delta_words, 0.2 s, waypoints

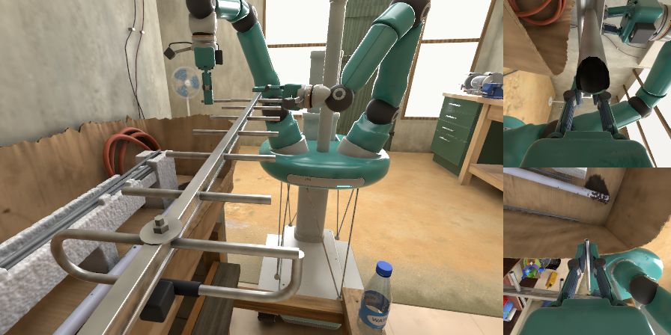R -125 70 714, 0 100 5, -12 -5 99, 6. L 20 64 751, -92 -2 39, -1 -100 -6, 18. Camera 1117, 0 37 93, 100 1 0

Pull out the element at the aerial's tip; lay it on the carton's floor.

R left 16 down 16 near 57 tipnear 2 ccw 14 close 6 L right 0 tipnear 1 close 17
